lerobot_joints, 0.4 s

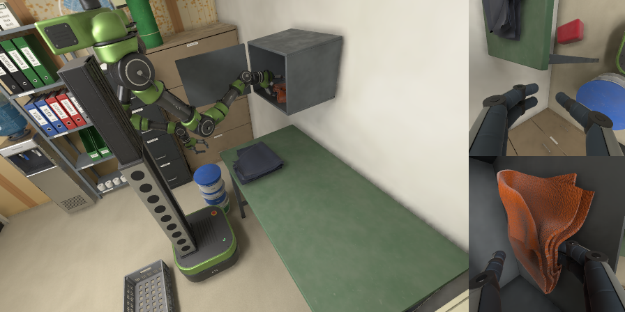R joints -25 25 87 -41 -39 -142, 758 3 409, 65 1 -76, -76 0 -65, 76, tips 0 -75 146, 12 18 146, -12 18 147. L joints -11 -41 105 -1 -60 12, 262 207 66, 70 0 -72, -72 0 -70, 27, tips 0 22 146, 12 -21 147, -12 -21 146. Torso joints 824. Base. Camera 174 -1041 935, 17 76 -63, 92 -36 -18
{"right_j1.pos": -24.9, "right_j2.pos": 25.0, "right_j3.pos": 86.5, "right_j4.pos": -40.7, "right_j5.pos": -38.9, "right_j6.pos": -142.0, "right_grip.pos": 60, "right_thumb_x.pos": 0.0, "right_thumb_y.pos": -74.9, "right_thumb_z.pos": 145.8, "right_index_x.pos": 11.5, "right_index_y.pos": 17.9, "right_index_z.pos": 146.4, "right_middle_x.pos": -11.5, "right_middle_y.pos": 18.1, "right_middle_z.pos": 146.6, "left_j1.pos": -11.0, "left_j2.pos": -40.7, "left_j3.pos": 105.2, "left_j4.pos": -0.9, "left_j5.pos": -60.4, "left_j6.pos": 11.5, "left_grip.pos": 21, "left_thumb_x.pos": 0.0, "left_thumb_y.pos": 22.3, "left_thumb_z.pos": 145.8, "left_index_x.pos": 11.5, "left_index_y.pos": -21.2, "left_index_z.pos": 146.6, "left_middle_x.pos": -11.5, "left_middle_y.pos": -21.4, "left_middle_z.pos": 146.3, "t1.pos": 823.7, "forward.pos": 0.0, "left.pos": 0.0, "turn_left.pos": 0.0}

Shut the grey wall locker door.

{"right_j1.pos": -26.8, "right_j2.pos": 18.9, "right_j3.pos": 96.3, "right_j4.pos": -39.7, "right_j5.pos": -43.3, "right_j6.pos": -144.2, "right_grip.pos": 60, "right_thumb_x.pos": 0.0, "right_thumb_y.pos": -74.8, "right_thumb_z.pos": 145.9, "right_index_x.pos": 11.5, "right_index_y.pos": 17.9, "right_index_z.pos": 146.4, "right_middle_x.pos": -11.5, "right_middle_y.pos": 18.2, "right_middle_z.pos": 146.5, "left_j1.pos": -11.0, "left_j2.pos": -40.7, "left_j3.pos": 105.2, "left_j4.pos": -0.9, "left_j5.pos": -60.4, "left_j6.pos": 11.5, "left_grip.pos": 21, "left_thumb_x.pos": 0.0, "left_thumb_y.pos": 22.8, "left_thumb_z.pos": 145.7, "left_index_x.pos": 11.5, "left_index_y.pos": -21.3, "left_index_z.pos": 146.7, "left_middle_x.pos": -11.5, "left_middle_y.pos": -21.2, "left_middle_z.pos": 146.2, "t1.pos": 823.7, "forward.pos": 0.0, "left.pos": 0.1, "turn_left.pos": 0.0}
